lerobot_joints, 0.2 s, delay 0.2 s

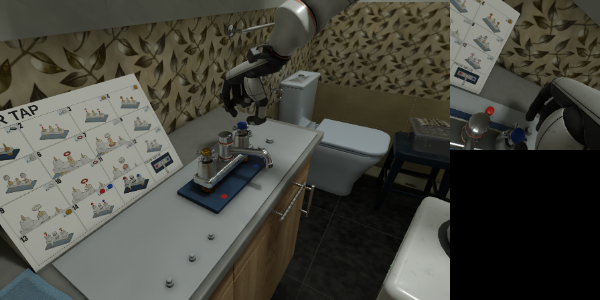R joints -1 2 121 -18 23 11, 617 12 152, 1 0 -100, 99 -11 1, 26, tips 23 33 155, 24 98 157, 9 62 99, -14 57 88, -31 56 80. Torso joints 520. Base. Camera 192 515 453, 60 -61 -52, -72 -69 -2
{"j1.pos": -0.6, "j2.pos": 2.3, "j3.pos": 120.8, "j4.pos": -17.7, "j5.pos": 22.9, "j6.pos": 11.0, "grip.pos": 19, "thumb_x.pos": 23.4, "thumb_y.pos": 33.3, "thumb_z.pos": 155.0, "index_x.pos": 23.7, "index_y.pos": 98.4, "index_z.pos": 156.8, "middle_x.pos": 9.1, "middle_y.pos": 62.2, "middle_z.pos": 99.1, "ring_x.pos": -14.2, "ring_y.pos": 57.2, "ring_z.pos": 87.8, "little_x.pos": -30.8, "little_y.pos": 56.3, "little_z.pos": 79.5, "t1.pos": 519.8, "forward.pos": 0.0, "left.pos": 0.0, "turn_left.pos": 0.0}

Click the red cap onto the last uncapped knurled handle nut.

{"j1.pos": 2.7, "j2.pos": 7.8, "j3.pos": 113.5, "j4.pos": 13.1, "j5.pos": 26.6, "j6.pos": -34.7, "grip.pos": 18, "thumb_x.pos": 23.5, "thumb_y.pos": 33.7, "thumb_z.pos": 154.2, "index_x.pos": 23.7, "index_y.pos": 98.8, "index_z.pos": 156.0, "middle_x.pos": 8.6, "middle_y.pos": 61.9, "middle_z.pos": 105.5, "ring_x.pos": -14.1, "ring_y.pos": 56.8, "ring_z.pos": 92.3, "little_x.pos": -30.8, "little_y.pos": 56.3, "little_z.pos": 81.5, "t1.pos": 519.8, "forward.pos": 0.0, "left.pos": -0.1, "turn_left.pos": 0.0}
